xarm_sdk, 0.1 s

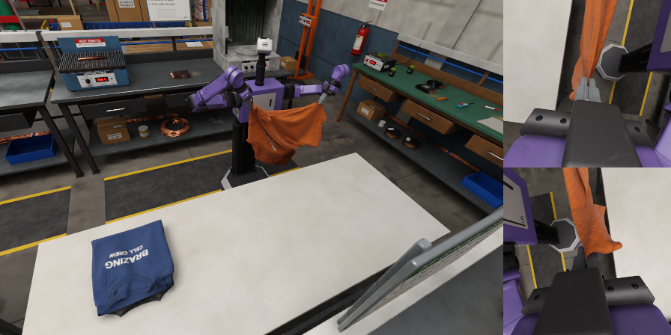R 415 -242 1275, 0 49 -87, 100 0 0, 7. L 414 259 1221, 1 -45 -89, -100 -1 0, 3. Base. Camera 1482 -787 1909, -65 36 -67, 43 90 7
right.set_servo_cartesian([414.6, -241.9, 1274.9, 180.0, -29.6, 90.2])
right.set_gripper_position(63)
left.set_servo_cartesian([414.0, 258.8, 1221.3, -179.7, -26.9, -89.5])
left.set_gripper_position(26)
base.move(0.0, 0.0, 0.0)

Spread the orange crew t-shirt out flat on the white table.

right.set_servo_cartesian([414.1, -254.2, 1257.7, 180.1, -30.0, 90.1])
right.set_gripper_position(72)
left.set_servo_cartesian([412.3, 257.7, 1251.5, -179.7, -22.4, -90.0])
left.set_gripper_position(8)
base.move(0.2, 0.0, 0.0)
